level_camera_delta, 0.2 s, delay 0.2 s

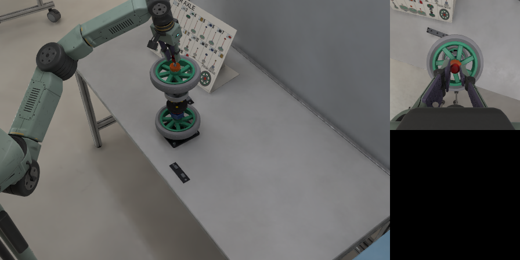R -76 939 1174, 15 97 20, 81 0 -59, 20. Base. Camera 1334, 0 75 66, 100 0 0

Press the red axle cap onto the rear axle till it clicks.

R500506498500500500492 B500500500
